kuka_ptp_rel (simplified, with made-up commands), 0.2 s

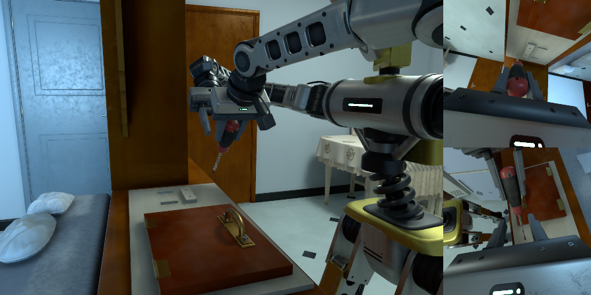R joints 105 64 -90 110 -49 69 -47, 401 -148 212, -1 68 -73, 100 2 0, 45. L joints 117 26 -105 104 -50 41 -25, 402 -74 207, 1 -68 -73, 100 1 0, 33. Torso joints 440. Base. Camera 619 563 298, -30 -94 -17, -95 30 0

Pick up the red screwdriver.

R: PTP_REL {A1 -0.53, A2 2.17, A3 0.17, A4 1.02, A5 0.04, A6 0.59, A7 -1.08}
L: PTP_REL {A1 2.62, A2 -0.70, A3 -1.97, A4 0.77, A5 -1.20, A6 -1.19, A7 4.51}
L: GRIP(0.1)
